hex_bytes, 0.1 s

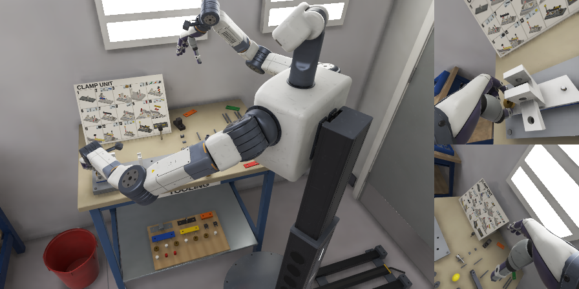R -107 553 1241, 0 100 0, -74 0 67, 96, tips 15 -12 123, 21 106 124, 4 106 125, -13 107 122, -28 104 102. L -484 956 973, -1 100 1, 55 1 -84, 12, tips 10 -28 125, 21 -65 126, 7 -44 70, -10 -41 62, -22 -41 56. Base. Camera 1015, 1 63 77, 100 -2 0

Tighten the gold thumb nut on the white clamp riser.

800800800800800800000800800800800800800800800800800800800800800800800800800800800800FFF7F57F27FE80780D7FF800800800800800800800800800800800800
